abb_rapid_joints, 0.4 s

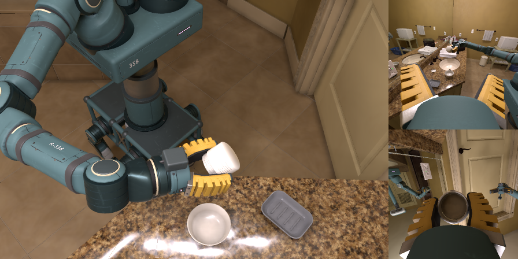R joints 66 81 97 81 145 -56 114, 655 -292 332, 46 87 -18, -89 46 -1, 49. L joints 21 19 3 100 65 83 51, 539 198 470, 19 -98 -7, -98 -18 -11, 87. Torso joints 217. Camera 834 -550 890, -39 42 -82, 72 70 2
T_ROB_R: MoveAbsJ [66.3,81.0,97.4,80.6,145.2,-55.7,113.8], vmax, fine, tool0;
T_ROB_R: g_MoveTo 49.4;
T_ROB_L: MoveAbsJ [21.0,19.3,3.4,99.6,65.3,83.3,51.2], vmax, fine, tool0;
T_ROB_L: g_MoveTo 87.0;
Set_torso [216.6];

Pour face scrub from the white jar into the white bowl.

T_ROB_R: MoveAbsJ [68.4,91.1,93.4,79.1,142.5,-55.6,104.4], vmax, fine, tool0;
T_ROB_R: g_MoveTo 39.6;
T_ROB_L: MoveAbsJ [21.1,18.8,3.4,99.9,65.3,83.4,51.3], vmax, fine, tool0;
Set_torso [215.3];
